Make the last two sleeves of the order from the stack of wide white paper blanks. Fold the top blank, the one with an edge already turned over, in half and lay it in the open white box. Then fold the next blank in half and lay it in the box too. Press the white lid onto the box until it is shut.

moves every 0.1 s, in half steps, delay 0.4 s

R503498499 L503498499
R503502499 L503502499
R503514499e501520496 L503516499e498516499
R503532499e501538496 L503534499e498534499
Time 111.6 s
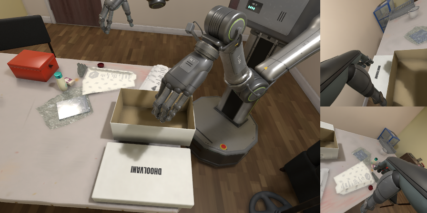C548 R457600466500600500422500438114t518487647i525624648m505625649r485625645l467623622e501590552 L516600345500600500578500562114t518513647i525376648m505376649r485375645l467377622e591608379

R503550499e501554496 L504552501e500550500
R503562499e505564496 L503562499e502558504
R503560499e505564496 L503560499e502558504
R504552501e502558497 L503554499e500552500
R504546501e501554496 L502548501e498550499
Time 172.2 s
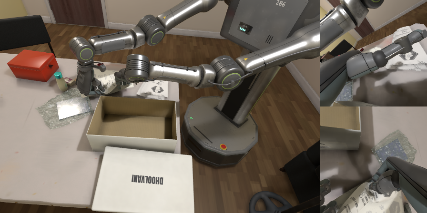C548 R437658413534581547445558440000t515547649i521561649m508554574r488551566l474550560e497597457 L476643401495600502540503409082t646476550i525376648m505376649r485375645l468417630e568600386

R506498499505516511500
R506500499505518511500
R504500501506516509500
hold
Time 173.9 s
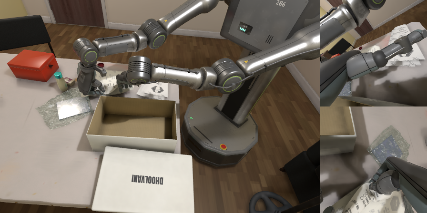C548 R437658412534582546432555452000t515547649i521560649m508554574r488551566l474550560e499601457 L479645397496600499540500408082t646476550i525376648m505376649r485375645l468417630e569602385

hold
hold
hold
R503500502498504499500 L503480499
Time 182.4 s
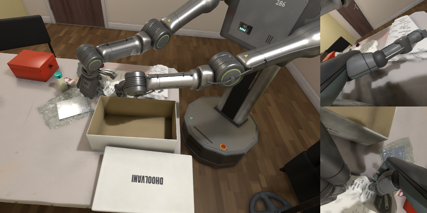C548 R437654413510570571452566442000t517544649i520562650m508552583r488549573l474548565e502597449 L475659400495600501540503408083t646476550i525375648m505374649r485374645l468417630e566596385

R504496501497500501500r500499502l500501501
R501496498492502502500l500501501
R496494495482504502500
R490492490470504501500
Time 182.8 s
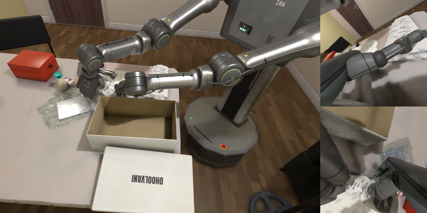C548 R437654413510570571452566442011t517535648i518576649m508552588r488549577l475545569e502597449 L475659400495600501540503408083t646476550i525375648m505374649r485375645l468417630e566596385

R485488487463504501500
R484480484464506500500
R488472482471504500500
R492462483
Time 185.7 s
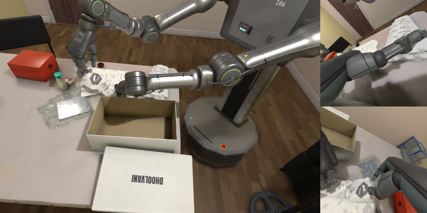C548 R429623418500599516449514415010t518536648i518576649m508552588r488548579l474546571e491608485 L475659400495600501540503408083t646476550i525375648m505374649r485375645l468417630e566596385

R484486581467484506500
R488488560475488505500
R494492534
R498494513493498500500
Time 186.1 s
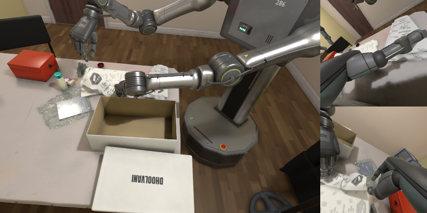C548 R426620433493600493460491409010t518536648i518576649m508552588r488548579l474546571e489610513 L475659400495600501540503408083t646476550i525375648m505374649r485375645l468417630e566596385

hold
hold
hold
hold
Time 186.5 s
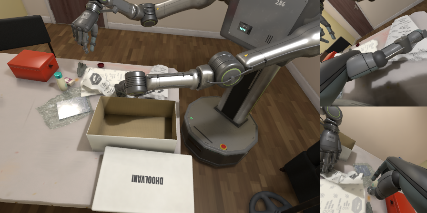C548 R423618444491597477468475409010t518536648i518576649m508552588r488548579l474546571e491608531 L475659400495600501540503408083t646476550i525375648m505374649r485375645l468417630e566595385

R503498499t500495501i500507502m500500505r500500501
Rt500481503i501521503m499502523r500498513l501499505
Rt500464501i504538501m497525549r497514547l501501531
Rt500459498i505538498m495564554r496545563l497528555
Rt500469496i506527496m498562536r496574549l491569547
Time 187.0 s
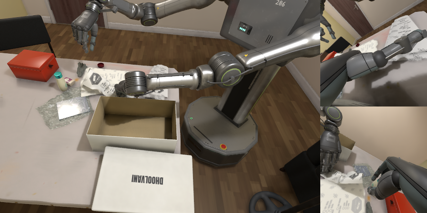C548 R423618444492597475468474409010t518536648i518576649m508552588r488548579l474546571e491608532 L475659400495600501540503408083t646476550i525375648m505374649r485375645l468417630e566595385

Ri504513497m500542511r498565520l491573521
Rm502520500r501536501l495545499
Rr501513498l499518493
Rm500507500
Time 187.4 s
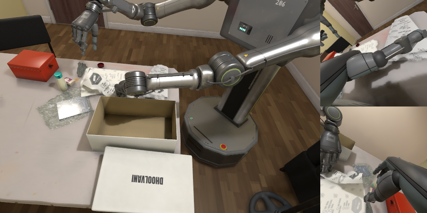C548 R423618444492597475468474409072t518503650i521612651m504575638r486559625l475547603e491608532 L475659400495600501540503408083t646476550i525375648m505374649r485375645l468417630e566595385

R507498497503500499500
R522504489511500498500l500504498
R542510478521500495500
R563518468530498491500
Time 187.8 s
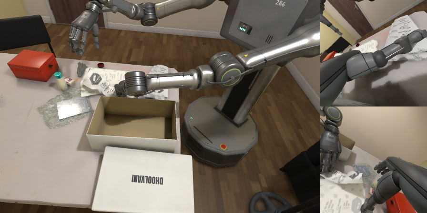C548 R423618444492597475468474409114t518487647i525625648m505622649r485623645l466618625e491608532 L475659400495600501540503408083t646476550i525375648m505374649r485375645l468417630e566595385

R577524461538498487500
R582526457541498486500
R580526457541498486500
R560532468532500488500
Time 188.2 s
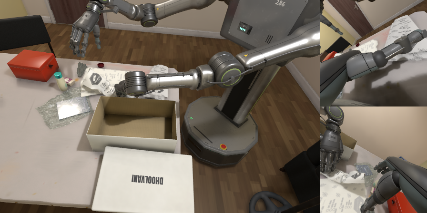C548 R426620443493598481468479408114t517487647i525625648m505625649r485625645l467622623e491609529 L475659400495600501540503408083t646476550i525375648m505374649r485375645l468417630e566595385

R535538485522500493500
R508544498512500496500
R490544508
R479540510
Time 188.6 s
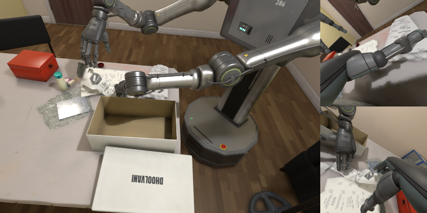C548 R439625437501600503468503405114t517487647i525625648m505625649r485625645l467623622e491614514 L475659400495600501540503408083t646476550i525375648m505374649r485375645l468417630e566595385

R473536511
R472536513
R472534513
R475534512
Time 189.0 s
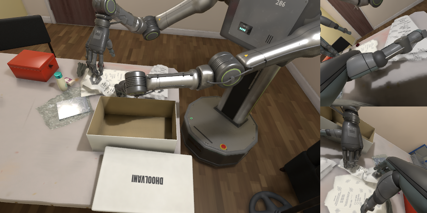C548 R442632436504599513468514406114t517487647i525625648m505625649r485625645l467623622e493618507 L475659400495600501540503408083t646476550i525375648m505374649r485375645l468417630e566595385

R478534511
R481536511
R482536509
R484536509
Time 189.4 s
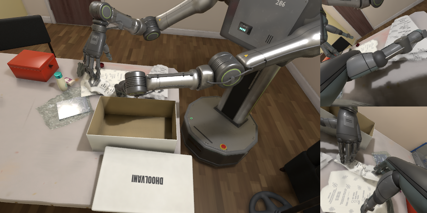C548 R437639438505599514468514406114t517487647i525625648m505625649r485625645l467623622e494618508 L475659400495600501540503408083t646476550i525375648m505374649r485375645l468417630e566596385

R487532505
R493520503
R499508502
Ri500499500
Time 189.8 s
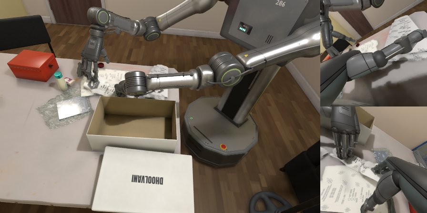C548 R433646440505599513468514406114t517487647i525625648m505625649r485625645l467623622e495619509 L475659400495600501540503408083t646476550i525376648m505374649r485375645l468417630e566596385

hold
hold
hold
hold
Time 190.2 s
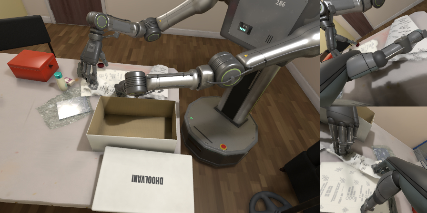C548 R431650441504599513468514406114t517487647i525625648m505625649r485625645l467623622e495620509 L475659400495600501540503408083t646476550i525376648m505374649r485375645l468417630e566595385

hold
Ri500499501
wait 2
R500506500499500494500i500498500
R497514501500500490500
R494520501499502487500
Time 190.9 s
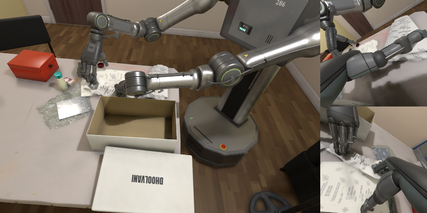C548 R431650441504599513468514406114t517487647i525625648m505625649r485625645l467623622e495620509 L475659400495600501540503408083t646476550i525376648m505374649r485375645l468417630e566595385

R494520501499502487500i500498500
R497514501i500497501
Ri500499501
Ri500501501m500501500
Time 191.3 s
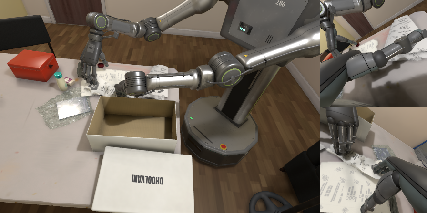C548 R431651441507599513469514406114t517487647i525623648m505625649r485625645l467623622e495620509 L475659400495600501540503408083t646476550i525376648m505374649r485375645l468417630e566595385

R502498501500500500500i500502500
hold
Ri500503499
R502494501
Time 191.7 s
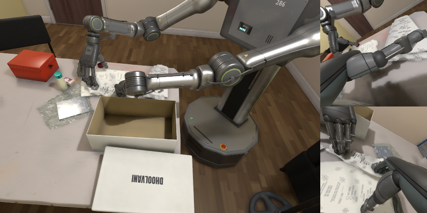C548 R430654441513598512469515406114t517487647i525622649m505624649r485625645l467623622e494618507 L475659400495600501540503408083t646476550i525376648m505374649r485375645l468417630e566595385

R501488503
R502482508i501502499
R503482514
R505478518
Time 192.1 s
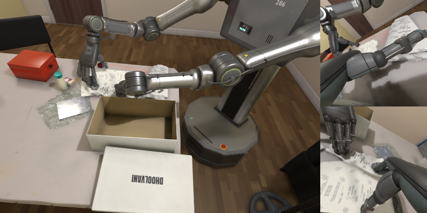C548 R430654441513598512469515406114t517487647i525623649m505625649r485625645l467623622e494618508 L475659400495600501540503408083t646476550i525376648m505374649r485375645l468417630e566595385

R507472519i500502499
R510462514
R517456511
R530458506
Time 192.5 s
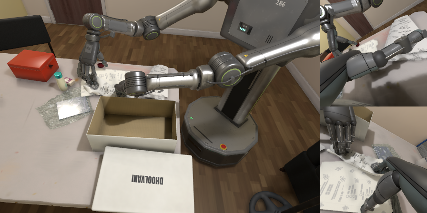C548 R430652443513598512469515406114t517487647i525621649m505625649r485625645l467623622e493618509 L475659400495600502540503408083t646476550i525376648m505374649r485375645l468417630e566595385

R549468502
R562478498
R563484497
R550490498
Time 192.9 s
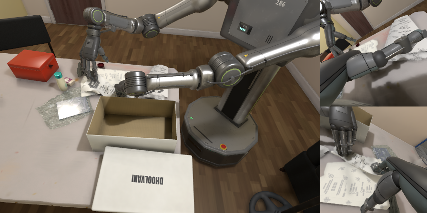C548 R432646445513598512469515406114t517487647i525619650m505625649r485625645l467623622e493616512 L475659400495600501540503408083t646476550i525376648m505374649r485375645l468417630e566595385

hold
R513496499
hold
hold
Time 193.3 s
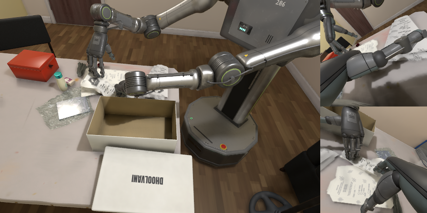C548 R441642445512599512469515406114t517487647i525619650m505625649r485625645l467623622e495619516 L475659400495600501540503408083t646476550i525376648m505374649r485375645l468417630e566595385

hold
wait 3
R501498498
hold
hold
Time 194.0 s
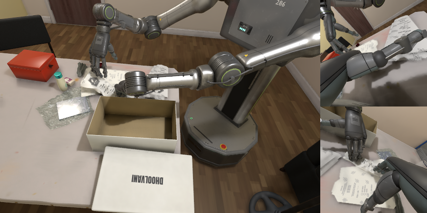C548 R443642445513598512469515406114t517487647i525619650m505625649r485625645l467623622e496620517 L475659400495600501540503408083t646476550i525376648m505374649r485375645l468417630e566595385

hold
R496508502
R489518505
R484528506
R481530507
R484530506
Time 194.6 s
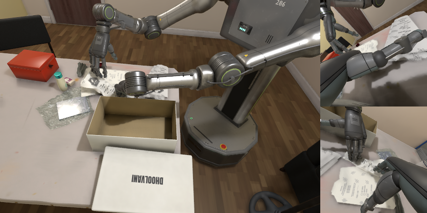C548 R443642444513598512469515406114t517487647i525619650m505625649r485625645l467623622e496620516 L475659400495600501540503408083t646476550i525376648m505374649r485375645l468417630e566595385

R487530505
R489530505
R493528503
R496524502
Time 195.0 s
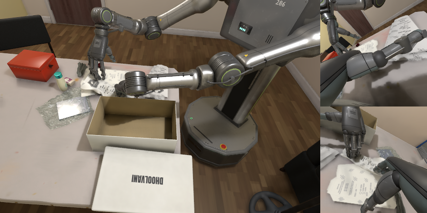C548 R440647446513598512469516406114t517487647i525619650m505625649r485625645l467623622e496621516 L475659400495600501540503408083t646476550i525376648m505374649r485375645l468417630e566595385

R501520503i500506498m499499500
R502518504i500506498
Ri500507498m499498501
hold
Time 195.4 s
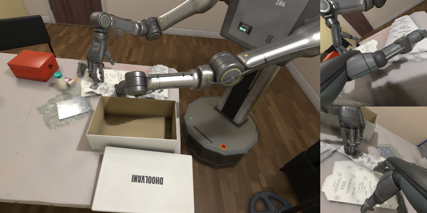C548 R438652446513599511469515406114t517487647i525619650m505626649r485625645l467623622e497622516 L475659400495600501540503409083t646476550i525375648m505374649r485375645l468417630e566595385

Ri500505498m500497501
Ri499500500
Ri500498501m500498500
hold
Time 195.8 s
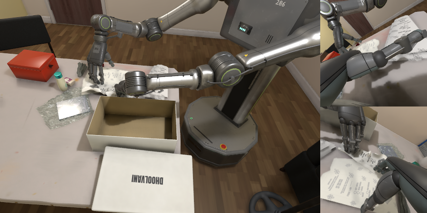C548 R438655446513599512469515406114t517487647i525624648m505626649r485625645l467623622e498623516 L475659400495600501540503408083t646476550i525376648m505374649r485375645l468417630e566595385

hold
hold
L507492500
L507484500
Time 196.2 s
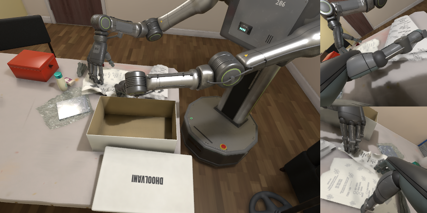C548 R438655446513599512469515406114t517487647i525625648m505624649r485625645l467623622e498623516 L475659400495600501540503408083t646476550i525376648m505374649r485375645l468417630e566595385

L507478500
L506476502
Rm499500500 L506482502
L506488502
hold
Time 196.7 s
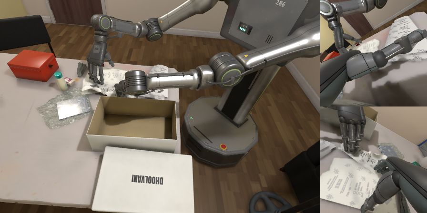C548 R438655446513598512469515406114t517487647i525625648m505624649r485625645l467623622e498623516 L475658399496600501540503408083t646476550i525376648m505375649r485375645l468417630e566596385

hold
hold
L508500506502500501500
L510502510503500502500
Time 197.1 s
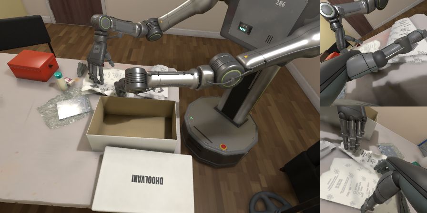C548 R438655446513598512469515406114t517487647i525625648m504624649r485625645l467623622e498623516 L475655399496600501540503408083t646476550i525376648m505375649r485375645l468417630e567597385

Rm501500500 L510508510
L510512507
L508514503
R503496499 L506514502
R503484499m500501500
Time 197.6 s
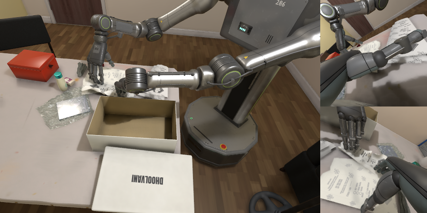C548 R438655446513598512469515406114t517487647i525625648m504624649r485625645l467623622e498623516 L475656400495600502540504408083t646476550i525376648m505375649r485375645l468417630e567598386

R503472499 L504504501
R502462501
R503458499
R511458498500502500500
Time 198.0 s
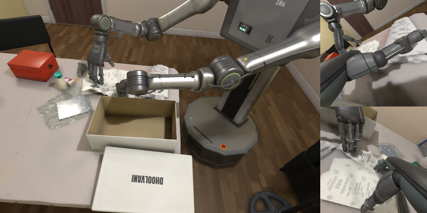C548 R438655446513598512469515406114t517487647i525625648m505624649r485625645l467623622e498623516 L476658401495600502540504409083t646476550i525375648m505375649r485375645l468417630e568600386

R521460495497504501500
R542466492496506502500m500499500
R558472486494508501500
R563478485493508503500
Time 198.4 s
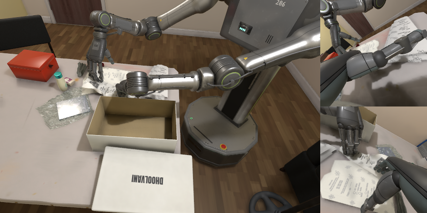C548 R438650446513598512469515406114t517487647i525624648m505625649r485625645l467623622e496621516 L476659401495600503540505408083t646476550i525375648m505375649r485375645l468417630e567599386

R558484486494508501500
R537490491
R519494496498504499500
hold
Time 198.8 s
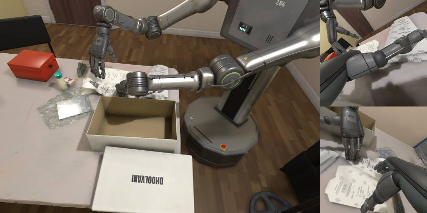C548 R443644445512599509466513407114t517487647i525624648m505625649r485625645l467623622e497622519 L475659401495600503540505408083t646476550i525375648m505375649r485375645l468417630e567599386

hold
hold
R517510497498498499500
R532522495
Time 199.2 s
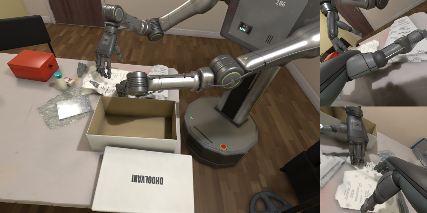C548 R451642443511599507462510408114t517487647i525624648m505624649r485625645l467623622e500625521 L476659401495600503540505409083t646476550i525375648m505375649r485375645l468417630e567599386

R549536495497498501500
R554542495497498501500
R548542496497498498500
R536538498
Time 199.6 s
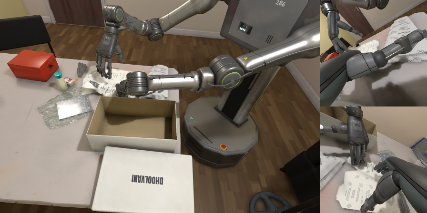C548 R452643443512599506462510408114t517487647i525624648m505624649r485625645l467623622e500626521 L476659401495600503540505408083t646476550i525375648m505375649r485375645l468417630e567599386

R523534499
R511530498
R506518499
R503506499
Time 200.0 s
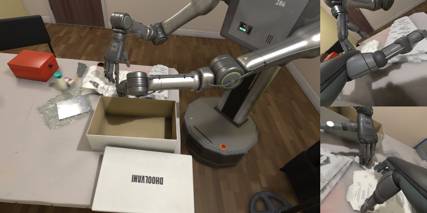C548 R460650442512599504463509407114t517487647i525624648m505624649r485625645l467623622e506633522 L476659401495600503540505409083t646476550i525375648m505375649r485375645l468417630e567599386

R502488501
R498474503m500501500
R480472508
R461480515
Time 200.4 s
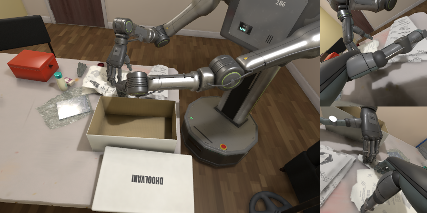C548 R462655441513599504463509407114t517487647i525624648m505624649r485625645l467623622e510636522 L476659401495600503540505409083t646476550i525375648m505375649r485375645l468417630e567599386

R447490522
R443494524
R453502519
R467510514
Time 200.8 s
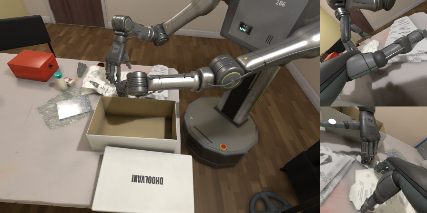C548 R460652442513599504463509407114t517487647i525624648m505625649r485625645l467623622e508634523 L476659401495600503540505408083t646476550i525375648m505375649r485375645l468417630e567599386

R484518506
R493520503
R500516500
R502504501
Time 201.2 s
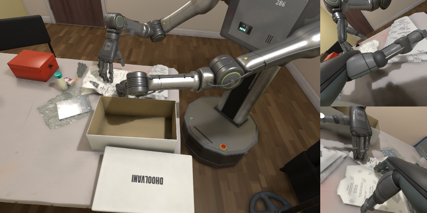C548 R451652446514599504463509407114t517487647i525624648m505625649r485625645l467623622e503629525 L476659401495600503540505408083t646476550i525375648m505375649r485375645l468417630e567599386

R503486499m499499500
R502466501
R496450502
R487444505
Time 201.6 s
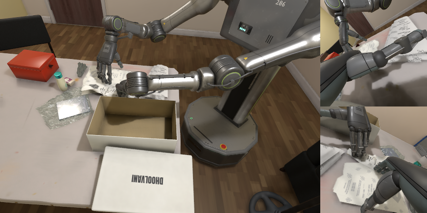C548 R449655447513599504463509407114t517487647i525624648m505625649r485625645l467623622e504629525 L476659401495600503540505409083t646476550i525375648m505375649r485375645l468417630e567599386

R469450510
R453460516
R446470519
R452476518
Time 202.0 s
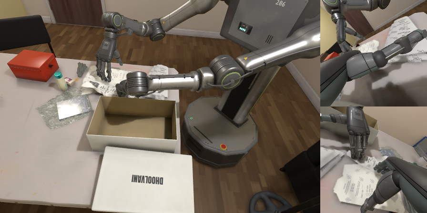C548 R448650447513599504463509407114t517487647i525624648m504624649r485625645l467623622e502628525 L476659401495600503540505408083t646476550i525375648m505375649r485375645l468417630e567599386

R471484511
hold
R499496502
hold
